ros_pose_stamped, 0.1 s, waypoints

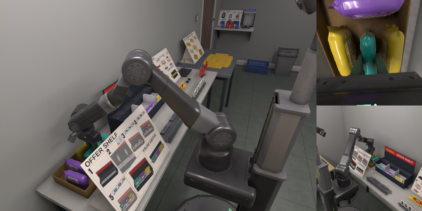R 627 187 73, 0 -1 -100, 100 -1 0, 28. Base. Camera 4 684 784, 37 -75 -54, -91 -42 -4
pose: {position: {x: 0.6270, y: 0.1866, z: 0.0734}, orientation: {x: 0.712, y: 0.702, z: -0.004, w: 0.002}}
gripper: {position: 0.0285}
base: {forward: 0.0000, left: 0.0000, turn_left: 0.000}

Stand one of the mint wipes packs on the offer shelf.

pose: {position: {x: 0.6273, y: 0.1871, z: 0.1478}, orientation: {x: 0.712, y: 0.702, z: 0.002, w: -0.001}}
gripper: {position: 0.0255}
base: {forward: 0.0008, left: 0.0005, turn_left: 0.000}
